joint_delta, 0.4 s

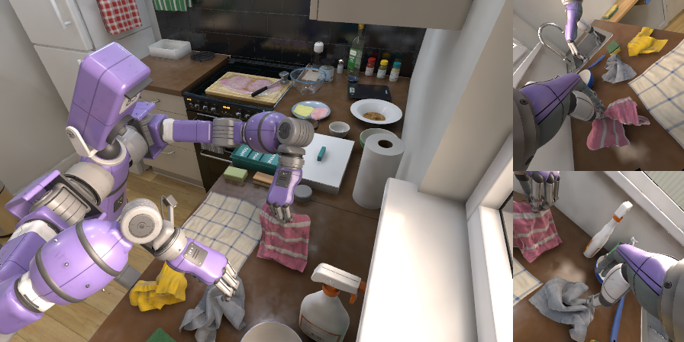R joints 150 64 -97 115 -100 79 -127, 520 -240 163, 1 0 -100, 100 -1 1, 52, tips 15 13 125, 21 80 125, 4 80 126, -12 80 122. L joints 122 6 -53 44 94 -93 -63, 620 -19 158, 14 -2 -99, 18 98 0, 0, tips 15 -42 125, 22 -52 126, 3 -49 126, -13 -47 122. Torso joints 369. Base. Camera 724 -506 754, -24 71 -66, 96 29 -5

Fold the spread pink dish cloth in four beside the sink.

R500500500500500500500501t500500500i500500500m500500500r500500500 L514482503493495505513500t506459477i497524487m502514492r500499500
